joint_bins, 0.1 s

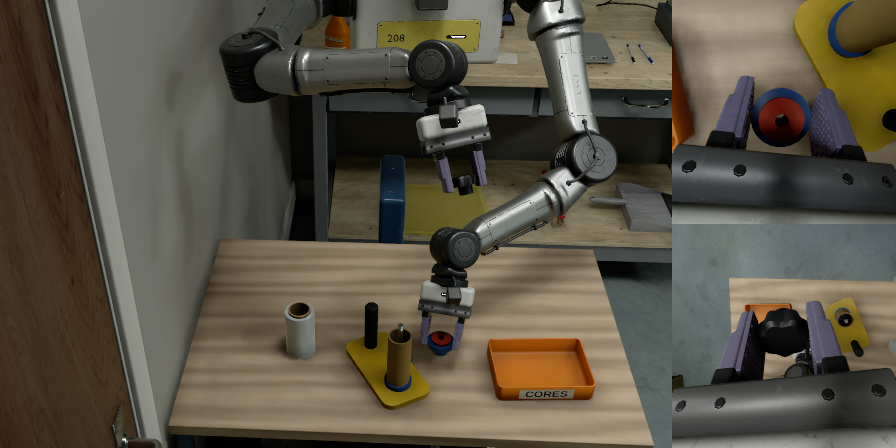R joints 89 20 -78 86 -116 77 -117, 654 -22 1335, 53 20 -82, 10 -98 -17, 38. L joints 43 13 -77 78 -164 58 56, 554 -14 921, 55 -17 -82, -31 -95 0, 48. Torso joints 550. Base. Camera 1683 -249 2004, -81 3 -58, 4 100 -1

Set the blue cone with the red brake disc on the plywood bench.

128 128 128 128 128 128 128 85 128 127 128 126 128 127 128 126 128 128 128 128
